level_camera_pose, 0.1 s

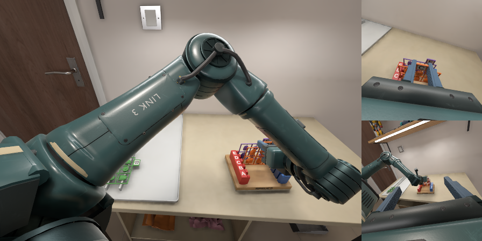R 392 139 -55, -26 7 96, 97 -1 26, 110. L 268 335 352, -1 44 90, 100 -1 2, 27. Base. Head 35 35. Camera 482, 0 57 82, 100 0 0
R598535236474507596597499526110 L567584338499544590600499502027 B500500500 E500500

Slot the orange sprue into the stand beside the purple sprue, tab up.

L567587338499544590600499502025 E499500
